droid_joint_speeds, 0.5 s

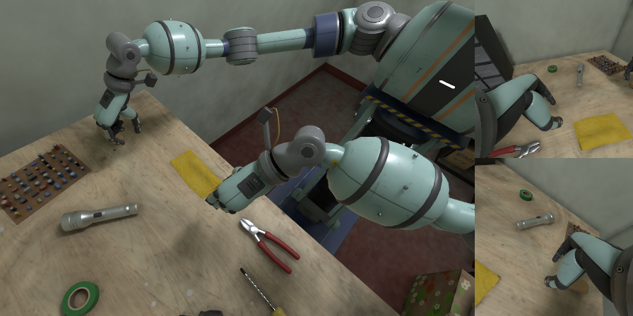R joints 65 48 -35 53 62 -77 -9, 662 -521 93, -14 5 -99, 99 2 -14, 22, tips 15 21 124, 15 72 125, 6 44 74, -10 40 66. L joints 87 -4 -85 71 54 -64 93, 611 -217 142, -4 -46 -89, -100 -5 7, 18, tips 15 -24 124, 15 -70 125, 6 -44 74, -10 -40 66. Torso joints 409. Camera 761 -71 583, -45 -33 -83, -69 71 9

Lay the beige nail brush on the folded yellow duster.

[-0.07, 0.04, -0.12, -0.12, -0.28, 0.55, -0.39, 0.62, 0.002, -0.012, 0.000, 0.000, 0.014, 0.000, 0.000, 0.000, 0.000, 0.000, 0.000, 0.000, 0.25, 0.39, -0.06, 0.64, 0.15, -0.40, -0.06, 0.81, 0.000, 0.000, 0.000, 0.000, 0.000, 0.000, 0.000, 0.000, 0.000, 0.000, 0.000, 0.000, 0.003]
